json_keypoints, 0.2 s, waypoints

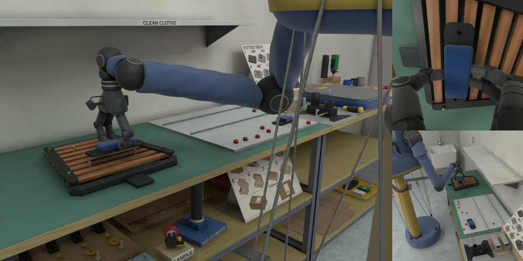R 655 -174 835, 0 0 -100, 87 -49 0, 47, tips 0 -36 160, 15 33 160, -15 34 161. Base. Camera 82 763 1199, 30 -91 -28, -95 -32 0
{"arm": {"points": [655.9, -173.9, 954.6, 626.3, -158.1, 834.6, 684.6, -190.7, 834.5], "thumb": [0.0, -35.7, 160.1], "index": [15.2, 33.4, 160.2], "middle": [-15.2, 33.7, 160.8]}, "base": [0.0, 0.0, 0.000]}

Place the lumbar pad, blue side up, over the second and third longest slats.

{"arm": {"points": [660.5, -166.8, 952.2, 638.0, -153.7, 832.1, 683.8, -180.0, 832.2], "thumb": [0.0, -26.1, 156.2], "index": [15.2, 26.5, 157.1], "middle": [-15.2, 27.2, 159.2]}, "base": [0.2, 0.5, 0.001]}
